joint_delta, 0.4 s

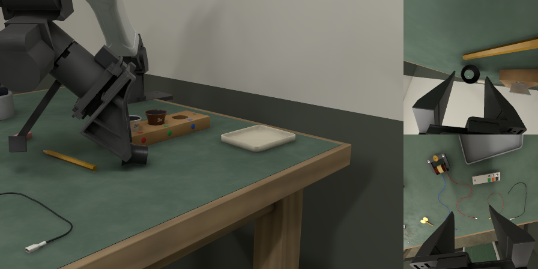R joints 0 24 74 81 90 1, 400 -296 127, 3 1 -100, 2 100 1, 75. L joints 47 48 63 82 136 108, 420 52 29, 41 61 -68, -83 56 1, 64. Camera 998 -303 248, -72 63 -29, 66 75 0

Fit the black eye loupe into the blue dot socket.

L500511505486503506499
